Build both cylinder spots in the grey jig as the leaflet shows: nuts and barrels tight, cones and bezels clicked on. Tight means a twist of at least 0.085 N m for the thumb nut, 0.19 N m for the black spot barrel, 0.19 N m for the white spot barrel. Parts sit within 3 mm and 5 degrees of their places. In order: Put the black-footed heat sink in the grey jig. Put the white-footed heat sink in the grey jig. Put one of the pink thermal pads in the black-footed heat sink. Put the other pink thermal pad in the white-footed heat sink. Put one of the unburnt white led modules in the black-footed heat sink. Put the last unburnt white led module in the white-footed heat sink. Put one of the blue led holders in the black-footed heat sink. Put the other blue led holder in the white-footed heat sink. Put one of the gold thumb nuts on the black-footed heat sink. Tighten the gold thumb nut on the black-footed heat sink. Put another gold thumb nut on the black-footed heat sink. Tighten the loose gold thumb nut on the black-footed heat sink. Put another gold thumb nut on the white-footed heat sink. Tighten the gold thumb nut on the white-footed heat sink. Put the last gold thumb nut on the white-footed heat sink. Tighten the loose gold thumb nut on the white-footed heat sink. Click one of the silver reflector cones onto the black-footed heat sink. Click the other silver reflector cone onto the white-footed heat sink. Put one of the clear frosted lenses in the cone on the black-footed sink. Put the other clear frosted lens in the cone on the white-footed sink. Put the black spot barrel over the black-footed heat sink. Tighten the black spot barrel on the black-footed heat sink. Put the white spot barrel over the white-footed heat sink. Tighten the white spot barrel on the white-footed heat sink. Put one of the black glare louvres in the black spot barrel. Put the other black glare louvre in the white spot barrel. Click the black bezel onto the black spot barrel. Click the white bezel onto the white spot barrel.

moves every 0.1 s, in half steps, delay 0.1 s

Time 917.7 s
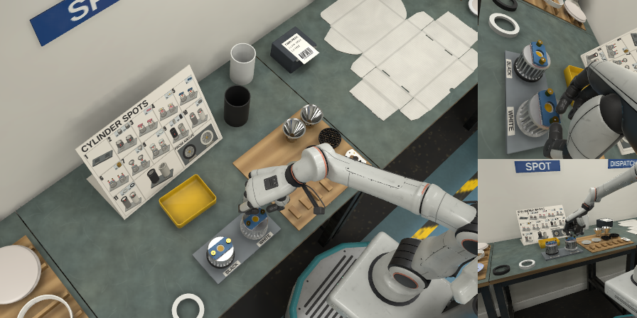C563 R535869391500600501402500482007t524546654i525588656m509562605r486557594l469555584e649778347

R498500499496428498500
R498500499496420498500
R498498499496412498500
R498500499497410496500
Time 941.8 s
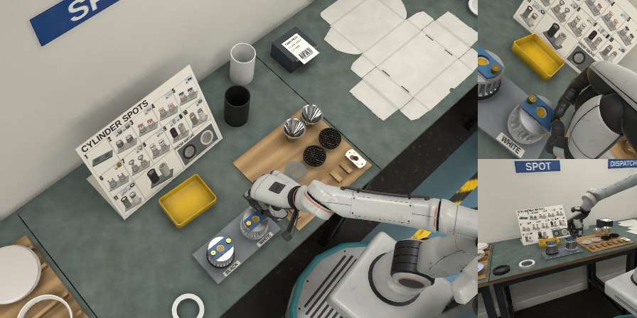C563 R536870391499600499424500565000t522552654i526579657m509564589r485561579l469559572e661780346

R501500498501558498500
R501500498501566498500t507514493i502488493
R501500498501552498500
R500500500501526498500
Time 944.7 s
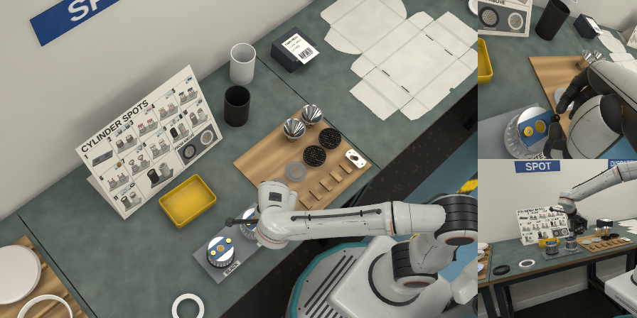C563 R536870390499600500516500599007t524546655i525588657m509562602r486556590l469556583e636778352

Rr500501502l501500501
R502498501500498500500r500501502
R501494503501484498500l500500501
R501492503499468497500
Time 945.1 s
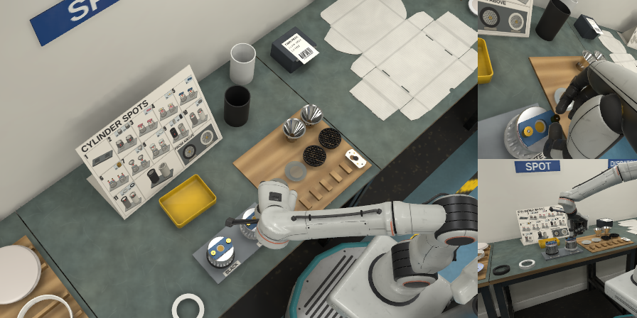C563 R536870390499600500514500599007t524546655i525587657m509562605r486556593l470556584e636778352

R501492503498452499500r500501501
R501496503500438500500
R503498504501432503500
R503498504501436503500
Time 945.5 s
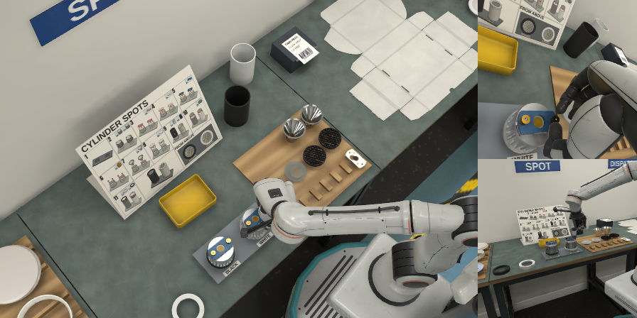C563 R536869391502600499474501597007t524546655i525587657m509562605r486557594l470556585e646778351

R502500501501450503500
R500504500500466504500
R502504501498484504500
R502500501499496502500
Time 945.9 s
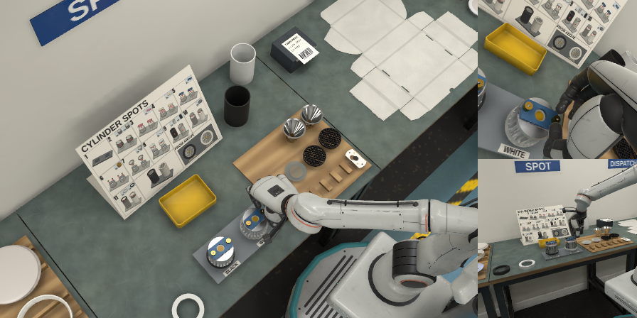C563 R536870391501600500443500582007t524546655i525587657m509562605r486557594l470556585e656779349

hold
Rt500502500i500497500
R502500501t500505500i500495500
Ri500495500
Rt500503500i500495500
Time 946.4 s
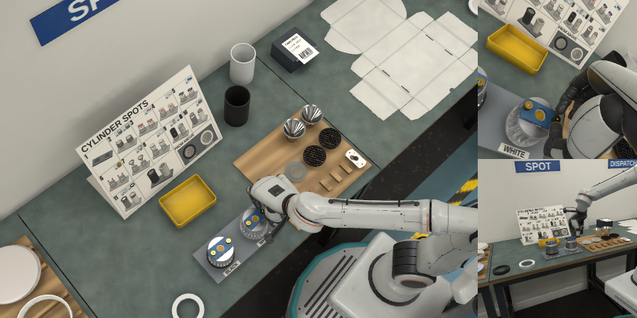C563 R536870391500600500443500582004t524549655i525585657m509562605r486557594l470556585e657779349

Rt500503500i500500499
Rt500498500i500499499
Rt501503498i501494497m500500499r500500498l501500498
Rt501509495i502488495m500499495r500500496l501500496
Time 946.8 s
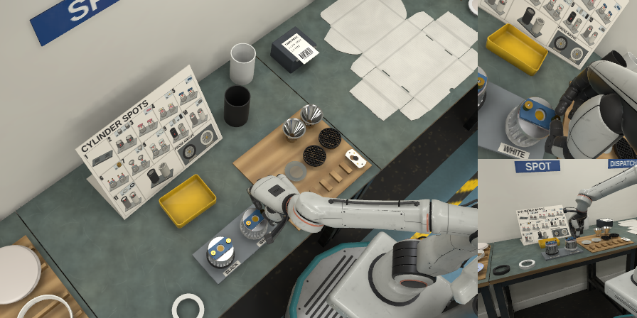C563 R536870391500600500443500582000t524551655i525583657m509562605r486557594l470556585e657779349

Rt502513493i503486493r500500496
Rm500500495r500500496l501501496
Rt502514494i503487493m500500495r499500496l501501496
Ri502487493m500500496r499500496
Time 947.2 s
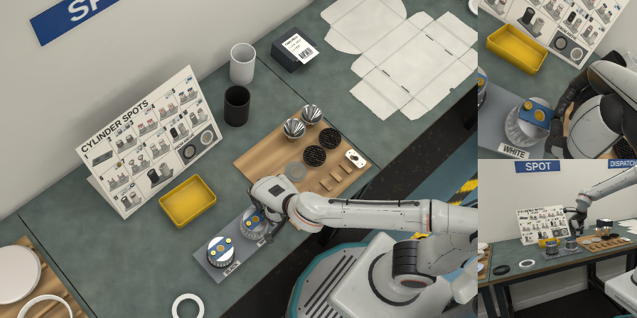C563 R536870391500600500443500582000t525552653i527580656m509561600r486557589l470556580e657779349

Rm500500496r500501496l500501497
R500500500500504500500t501513494m500500496r500501496l500501497
R503500499500528500500
R503500499500554500500i502486493m500501496r500501497l500501497
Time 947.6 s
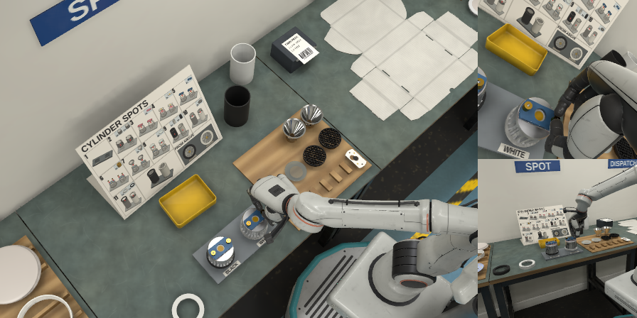C563 R536870391500600500444500583000t524552654i526580656m509562594r486558584l470558576e657779349

R501500498501566498500
R501500498501564498500m500502498r499502498l500501498
R501502498501540498500
R502502501499514497500t506513493m500501499r499502498
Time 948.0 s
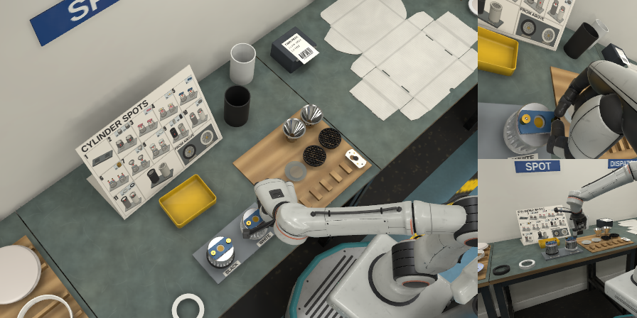C563 R536870391499600500485500599000t521552654i526580656m509563590r486559581l469559573e645778351

hold
hold
R503502499500528500500
R502502496500556500500
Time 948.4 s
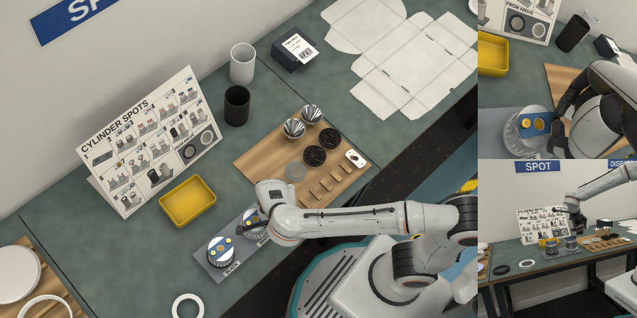C563 R536870391500600500491500600000t522552654i526580656m509564589r485560580l469559572e643778352

R500502496501564498500
R501502498501560498500t505510495i502490495
R501502498499538497500t502504499i500497499
Rt501500500i500501500
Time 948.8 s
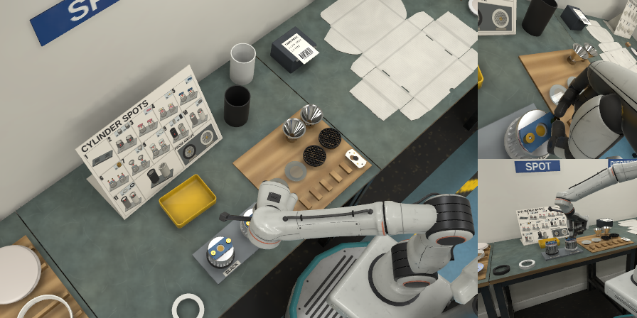C563 R536870390499600501534500594000t521552654i526579656m509564589r485560580l469559572e629779352

R502502501498502499500t501498500
Rt501497500i500502500
R503502499t501497500i500503500
Rt501495500i499506500m500499503r500499502l500499502
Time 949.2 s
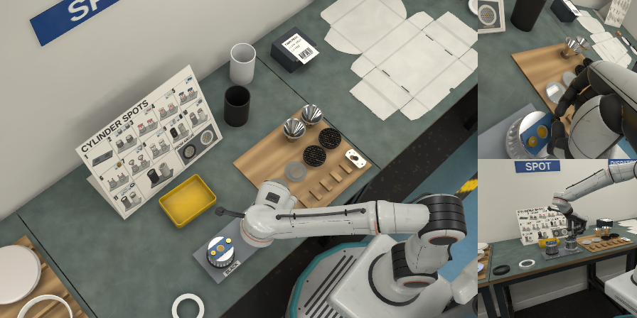C563 R536870390500600500539500592001t521550654i526581656m509564589r485560580l469559572e627779352

Rt502497500i499506500m500499508r501496504
Rm500497510r500498508l501497507
Ri500501500m500499510r500499506l501499504
Rt501500500i500499500m499500508r500500504l502497505
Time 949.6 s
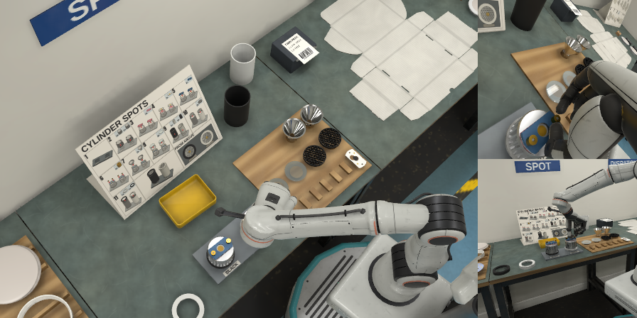C563 R536870390500600500540500592007t523546654i525588656m509562597r486557584l469557576e627779352

Rm500500503r500500503l501498504
Rm500500503r500500503
Rr500500503l500500502
Rr500500503l500501502
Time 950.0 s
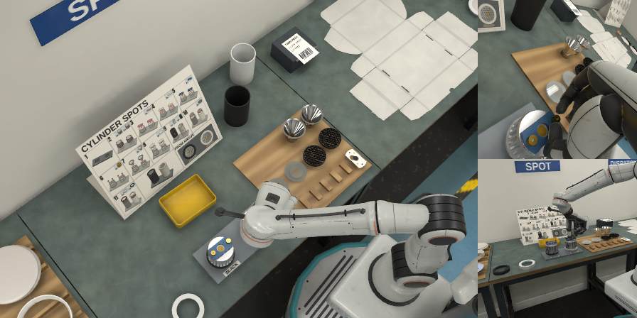C563 R536870390500600500539500592007t524546654i525587656m509561603r486557590l470554582e627779352

R502498501r500500503
R502490501l501501502
R502478501
R502466501
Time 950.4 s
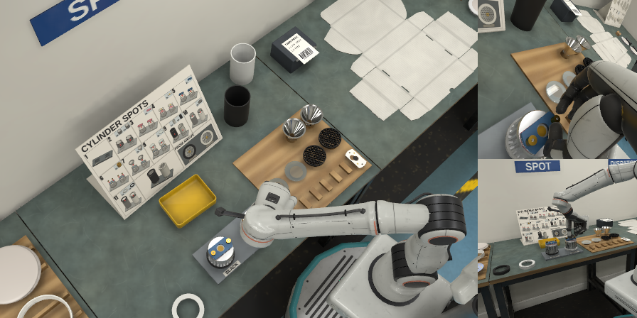C563 R536870390500600500539500592007t524546654i525587656m509561605r486557594l470555584e627779352

R501460503
R502464501
R502474501
R502486501
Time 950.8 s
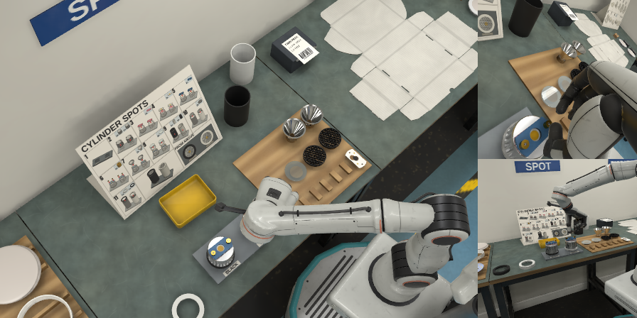C563 R536862390500600500540500592007t524546654i525587656m509561605r486557594l470556585e629779352

hold
hold
hold
Rt500499502i500502503m500501501
Rt501489512i498514514m499499514
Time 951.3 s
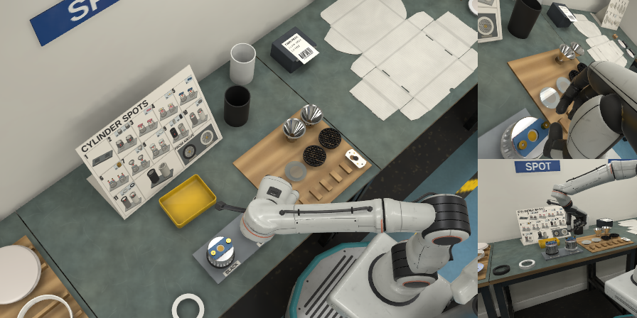C563 R536860390500600500540500592007t524546654i525588656m509561605r486557594l470556585e629779352

Rt500473521i499535521m497517546
Rt501449519i504549516m496557566
Rt500457509i509541504m498575552
Rt497471499i508517499m503560521
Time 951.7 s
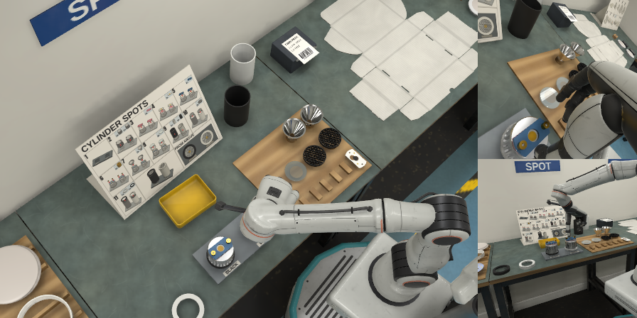C563 R536860390500600500539500592092t525504679i526636680m505599669r486557594l470556585e629779352

Rt497487497i505508498m504534502
Rm502515499
hold
Rm500502500
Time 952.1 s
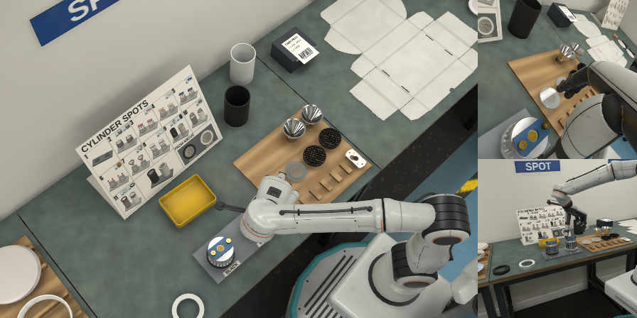C563 R536860390500600500539500592136t522485675i533649677m509648678r486557594l470556585e629779352

hold
R504498506500498500500t500510501i500494501m500494500
R508494517500494500500t499516501i500489501m500488500
R513492533500488500500t499515501i501487501m500488500
R519494549500480500500t500512500i501489500m500488500
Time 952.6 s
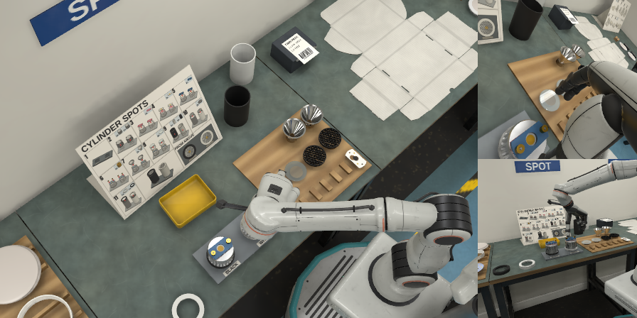C563 R537860392500600500536500593121t521497676i533639678m509639678r486557594l470556585e630778352

R525498565500476500500t500511500i500489500m500488500
R532500579502470501500t500506500i500490500m500488500
R534502589502466501500t500505500i500496500m500495500
R536502589501466503500t500502500i500496500m500496500
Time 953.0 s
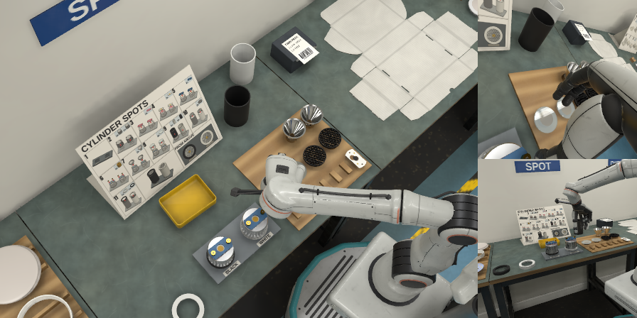C563 R542860408501600499516501599095t521509677i534625678m509624678r486557594l470556585e639778352

R537504592503466504500t500503500i500499500m500499500l500500499
R535504591504466502500t500510500i500495500m500495500r500500497l500500497
R535504591504466502500t500501500i500500499m500499500r499500500l500499500
R535506591504466502500t500497500i500499500r500500501l500500501
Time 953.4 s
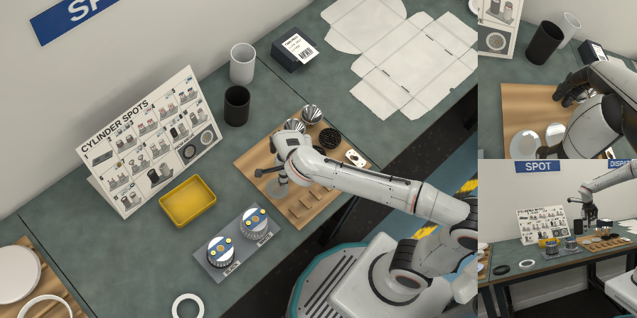C563 R549861428501600498489502599084t521516677i534621678m509621678r486557592l470556583e647778349

R536506594504466502500i500501500
R535506591504466502500
R533506590504468502500
R533506586504470502500
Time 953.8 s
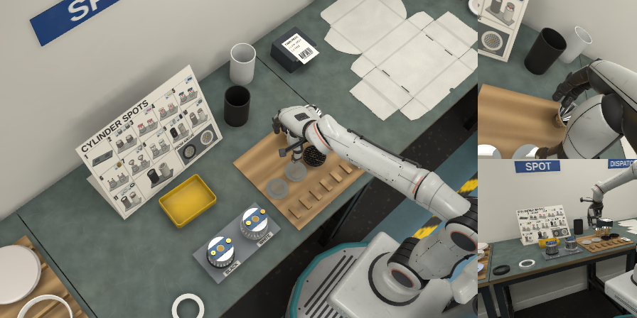C563 R556863448501600498463502593090t521511677i534622678m509622678r486557594l470556584e645778348

R531504576504472502500
R524504562504478502500
R519504549504484502500
R513502535503488504500
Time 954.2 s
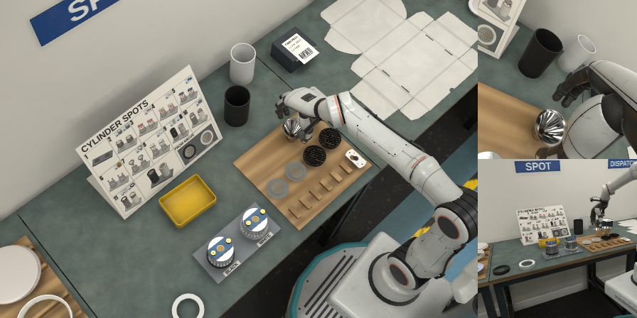C563 R562864463501600499445501583090t521511677i534622678m509622678r486557594l470556585e640778354

R509500519
R504500506502498501500
hold
R501498498
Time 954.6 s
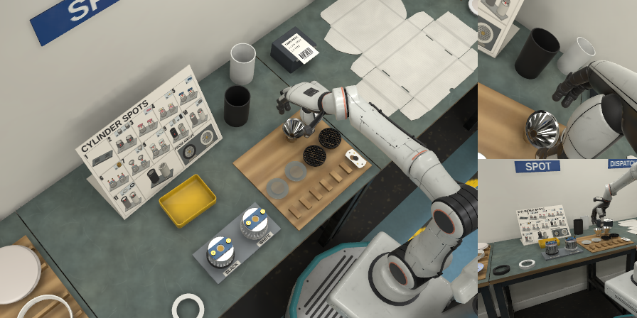C563 R563865467500600500441500581090t521511677i534622678m509622678r486557594l470556585e639778357

hold
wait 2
R499500497
hold
hold
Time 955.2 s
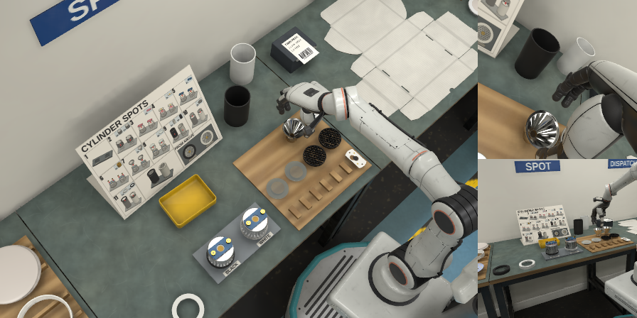C563 R563864467500600500441500581090t521511677i534622678m509622678r486557594l470556585e639778357

hold
R503512499
R504526500
R502536501
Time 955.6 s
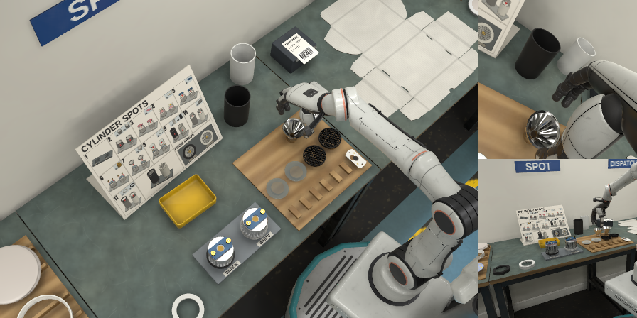C563 R563865467500600500441500581090t521511677i534622678m509622678r486557594l470556584e639778357

R502534501
R501526498
R501518498
R501508498500500500500
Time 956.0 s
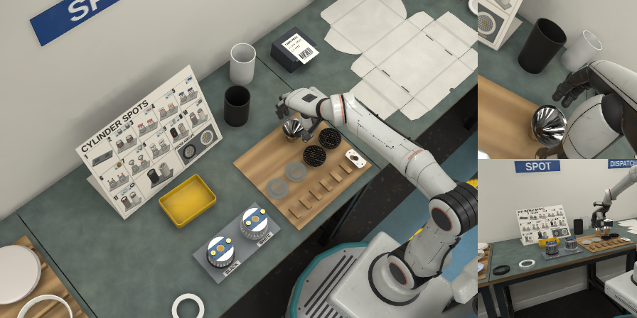C563 R563873467500600500441500581090t521511677i534622678m509622678r486557594l470556585e638778358

hold
Rt500503500i500497500m500497500
Rt500509500i500492500m500492500
Rt500512500i500488500m500488500
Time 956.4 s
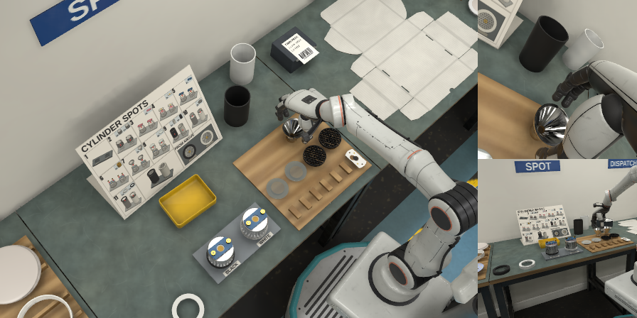C563 R563874467500600500441500581089t521511677i534621678m509621678r486557594l470556584e638778359

R502500501t500511500i500489500m500489500
Rt500502500i500499500m500499500r500500499
Rt500506499i500500499m500500499r500500496l501500497
Rt500509499m500499499l501501496
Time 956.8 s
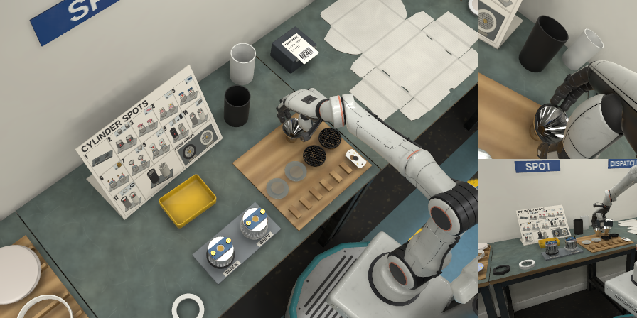C563 R563874467500600500441500581072t521519677i534611678m509612678r486557594l470556584e638778359

Rt500507499i499498500m500497499r500500496
Rt501508499i499495500m500494499r500500496l501501496
Rr500500496
Rr500501496l500501497
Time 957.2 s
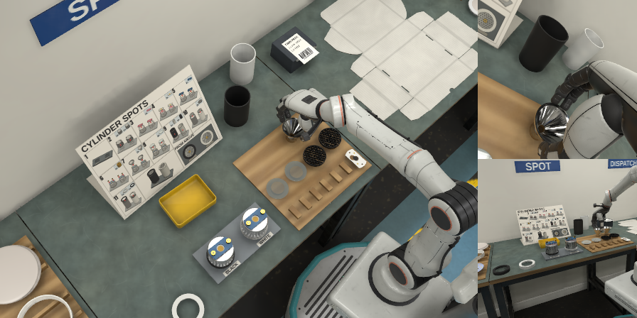C563 R563874467500600500441500581071t521521676i533613678m509613678r486557588l470557580e638778359

R500496500r500501496l500501497
R501484498
R500472496t500509500r499501496l500501497
R491464482500496500500
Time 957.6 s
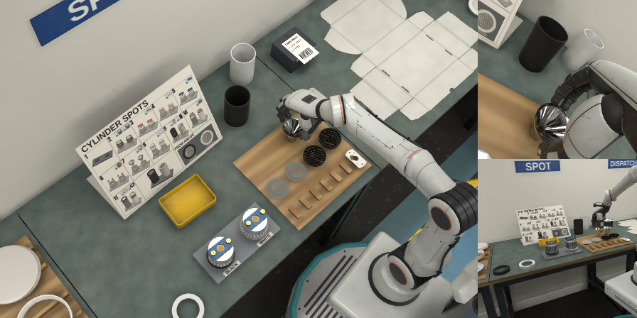C563 R563873467500600500441500581071t522520676i533612678m509612678r486558584l470558576e638778358

R478462461500490500500r499501497l500501497
R466464436500486500500r500502498
R455470417500482500500
R449474410500480500500
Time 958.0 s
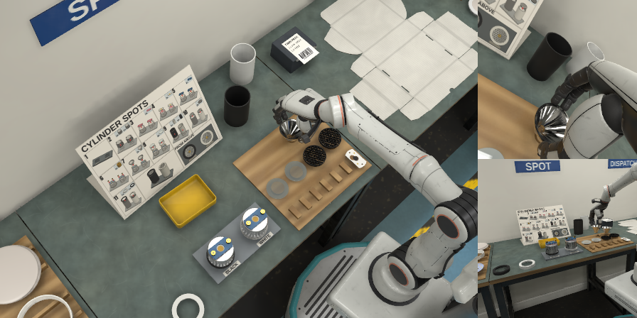C563 R558865459500600500436500577071t522520677i533612678m509612678r486559580l469559572e641778353

R448474407498478499500
R449476406497478501500
R447476405497478501500
R447478405497480501500
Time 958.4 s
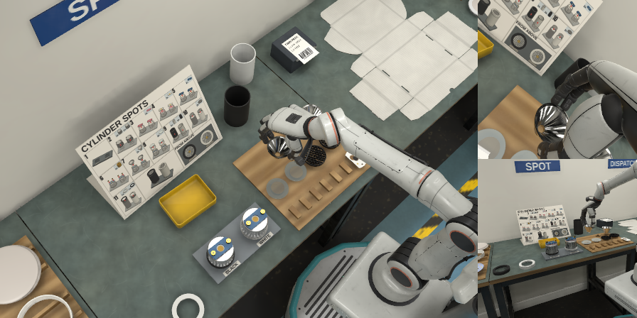C563 R547860439501600502425499566071t522520677i533612678m509612678r486560579l469559572e646778347

R448478407497480501500
R448480407497478501500
R446480407497478501500
R446480407497480501500
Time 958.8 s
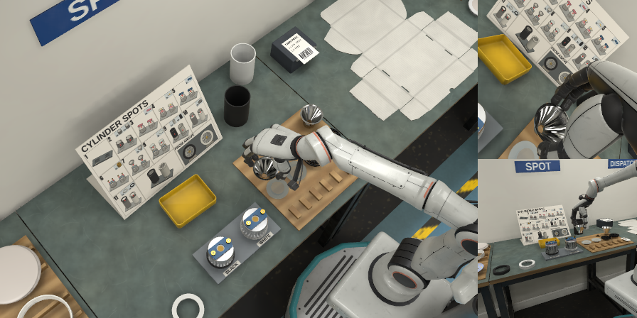C563 R536855418501600502415500553071t522520677i533612678m509612678r486560579l469559572e651778346

R448480407496480503500
R447482405496478503500
R447482405497478501500
R446484407497480501500
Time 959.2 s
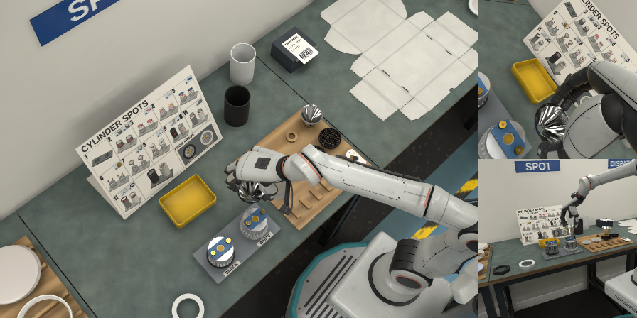C563 R524851397500600502408499539071t522520677i533612678m509612678r486560579l469559572e651778348

R446484407496480503500
R451488411496480503500
R455490417499480502500
R460494429497484501500
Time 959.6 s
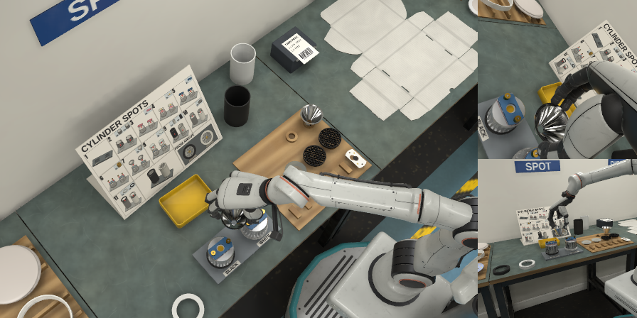C563 R513848377500600502403500525071t522520677i533612678m509612678r486560579l469559572e647778351

R468498441496486503500
R478502461496490503500
R487504476
R493504490497498501500
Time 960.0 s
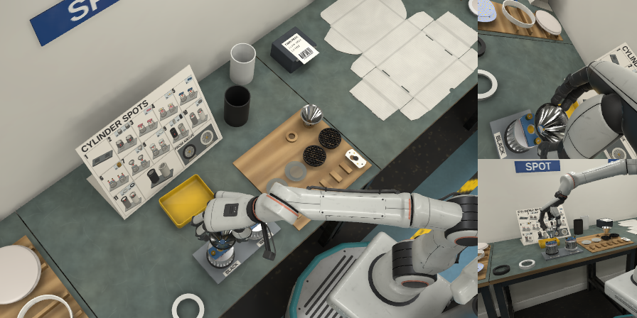C563 R505848364500600503401499515071t522520677i533612678m509612678r486560579l469559572e642778352

hold
hold
R504498502499500502500
hold
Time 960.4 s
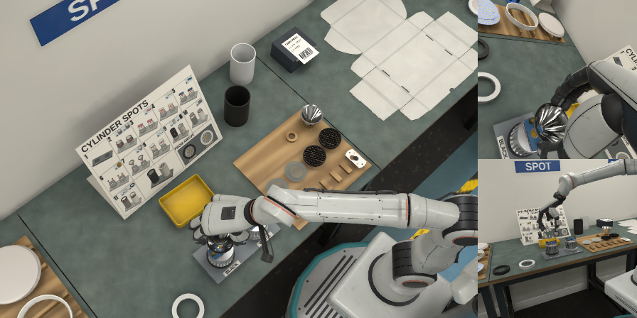C563 R504848362500600502401499514071t522520677i533612678m509612678r486560579l469559572e641778352

Rt499509499i500496500r499501500
hold
hold
R501498503
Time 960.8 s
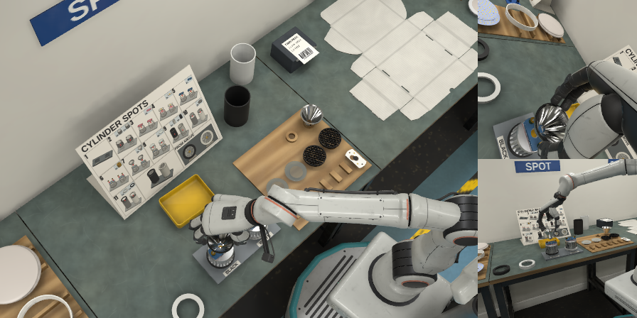C563 R504848362499600501401499514070t521521677i534612678m509612678r486560579l469559572e641778352

R503498504
hold
hold
hold
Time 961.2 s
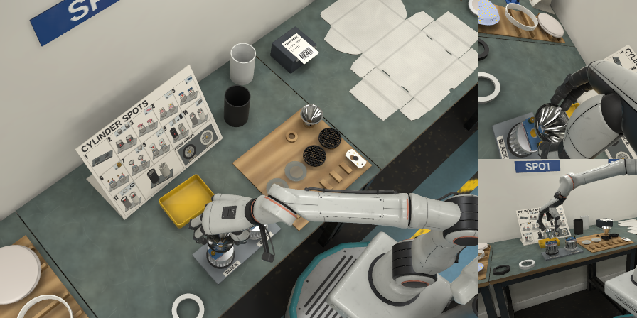C563 R504848363499600501401499514070t520521677i534612678m509612678r485560580l469559572e641778352

R502506510488500501500
R502516519479500503500
R501522521474500503500
R502522514476500504500
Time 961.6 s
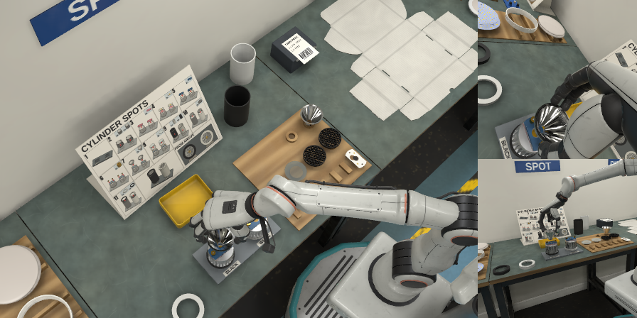C563 R504851364498600491401499513070t520521677i534612678m509612678r485560580l469559572e641778352

R503518508486500502500
R503512504495500502500t502509499
R501506503
R503504504
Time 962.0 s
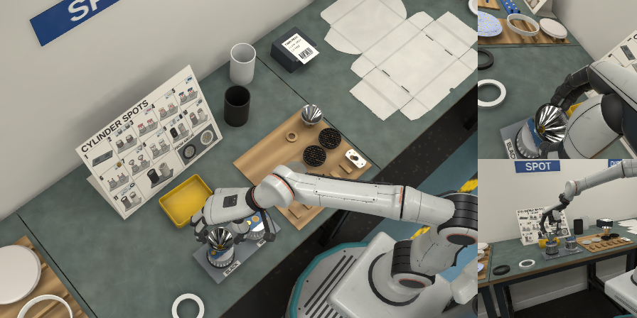C563 R504854365496598482401499513070t521521677i534612678m509612678r485560580l469559572e639778352

R503502504
R503500504
R504498502
R505498498503500499500
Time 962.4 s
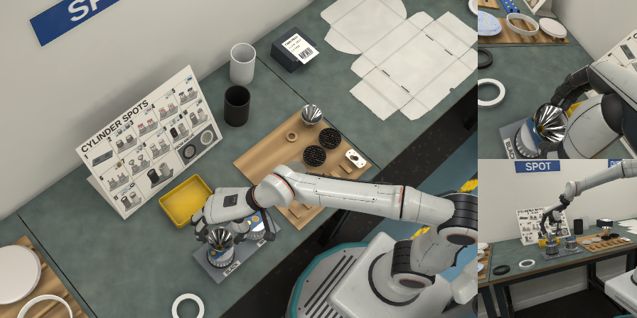C563 R504855366496598482401499513070t522521677i534612678m509612678r485560580l469559572e639778352

R505498498505500498500
R505498498507500499500
R504498497507500499500
R503498495509500500500
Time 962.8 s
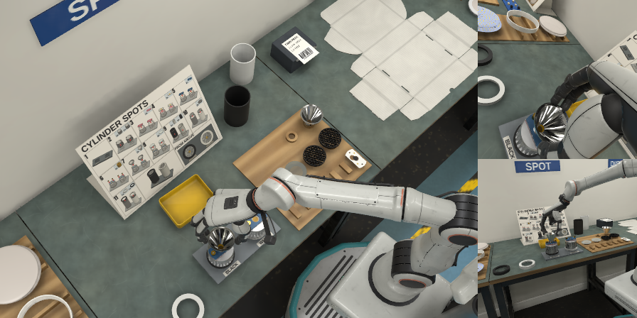C563 R505855366497599486401499513070t522521677i534612678m509612678r485560580l469559572e640778352

R499498493512500499500
R497498492512500499500
R498500490512500497500t499509499
R498500490514500498500
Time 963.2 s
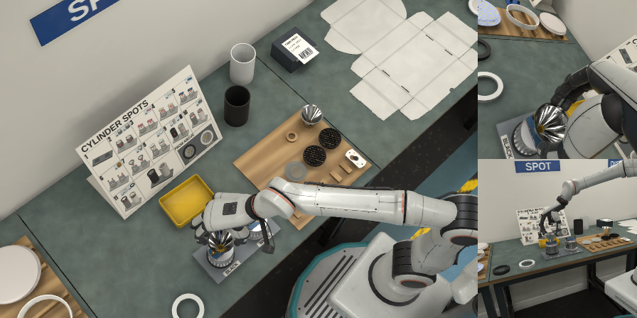C563 R505855364498600494401499513070t522521676i534612678m509612678r485560580l469559572e640778352

R500500491511500501500
R501498494506500501500
hold
hold
